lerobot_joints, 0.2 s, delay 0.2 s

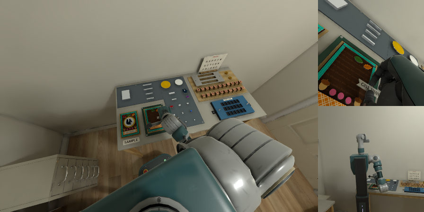R joints -28 13 -9 132 -15 -67 34, 351 -177 25, 9 -3 -100, 96 -27 9, 2, tips 18 33 106, 18 57 108, 7 44 68, -10 41 60, -21 40 55. Torso joints 786. Base. Head -28 60. Camera 109 -34 666, 44 -23 -87, -46 -89 0
{"j1.pos": -27.5, "j2.pos": 13.0, "j3.pos": -8.9, "j4.pos": 132.2, "j5.pos": -15.3, "j6.pos": -66.7, "j7.pos": 33.8, "grip.pos": 2, "thumb_x.pos": 17.8, "thumb_y.pos": 32.7, "thumb_z.pos": 106.4, "index_x.pos": 18.4, "index_y.pos": 56.5, "index_z.pos": 108.2, "middle_x.pos": 6.6, "middle_y.pos": 43.5, "middle_z.pos": 68.1, "ring_x.pos": -9.9, "ring_y.pos": 41.0, "ring_z.pos": 60.5, "little_x.pos": -21.3, "little_y.pos": 40.0, "little_z.pos": 54.7, "t1.pos": 786.4, "forward.pos": 0.0, "left.pos": 0.0, "turn_left.pos": 0.0, "pan.pos": -27.6, "tilt.pos": 60.5}

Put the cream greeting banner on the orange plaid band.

{"j1.pos": -30.8, "j2.pos": 13.2, "j3.pos": -21.0, "j4.pos": 132.3, "j5.pos": -28.3, "j6.pos": -66.9, "j7.pos": 43.7, "grip.pos": 0, "thumb_x.pos": 17.6, "thumb_y.pos": 33.6, "thumb_z.pos": 105.3, "index_x.pos": 18.6, "index_y.pos": 53.2, "index_z.pos": 106.6, "middle_x.pos": 6.5, "middle_y.pos": 43.5, "middle_z.pos": 68.6, "ring_x.pos": -10.0, "ring_y.pos": 41.2, "ring_z.pos": 60.4, "little_x.pos": -20.9, "little_y.pos": 40.0, "little_z.pos": 54.5, "t1.pos": 787.5, "forward.pos": 0.0, "left.pos": -0.1, "turn_left.pos": 0.0, "pan.pos": -27.6, "tilt.pos": 60.5}
